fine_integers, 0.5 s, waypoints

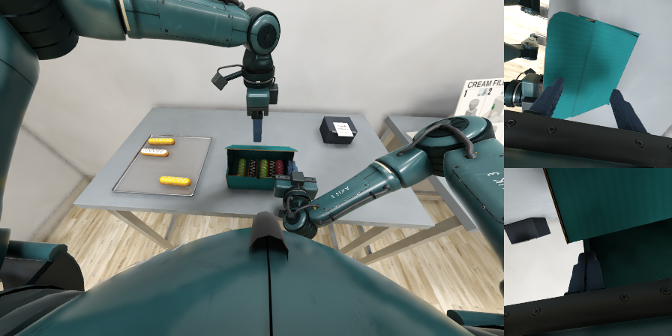R 467 -97 114, 99 -1 -16, 2 100 3, 1. L 486 16 239, 0 -1 -100, 100 4 0, 70. Base. Head 4 50. Camera 106 4 522, 64 5 -77, 7 -100 0
46719,-9667,11356,334,17278,128,72,48616,1565,23894,21671,22568,-132,6976,0,0,0,694,8738

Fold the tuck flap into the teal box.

46743,-9615,11461,341,17182,83,0,47224,-36,19894,21650,22528,-116,6976,29,20,2,695,8729
